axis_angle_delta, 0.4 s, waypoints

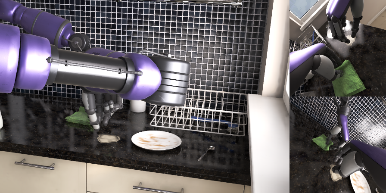R 651 213 66, 13 11 -98, 76 63 18, 23, tips 26 57 218, 41 106 219, 11 106 219, -17 70 115, -37 68 104. L 719 388 31, -9 13 -99, -57 81 16, 23, tips 26 -56 218, 42 -104 220, 11 -105 220, -17 -70 115, -37 -68 104. Camera -12 -1170 614, 52 81 -27, 85 -53 4

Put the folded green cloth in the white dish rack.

right position: 0.0 0.0 0.0; thumb: 0.0 -0.1 0.0; index: 0.0 0.1 0.0; middle: 0.0 0.0 0.0; ring: 0.0 0.1 -0.1; little: 0.0 0.0 0.0
left position: -0.4 0.6 0.1; rotation: -0.87 -0.49 -0.01 1.9; gripper: 0.6; thumb: 0.0 -0.8 0.0; index: -0.1 1.1 0.0; middle: 0.0 1.0 0.0; ring: 0.0 0.0 0.0; little: 0.0 0.0 0.0
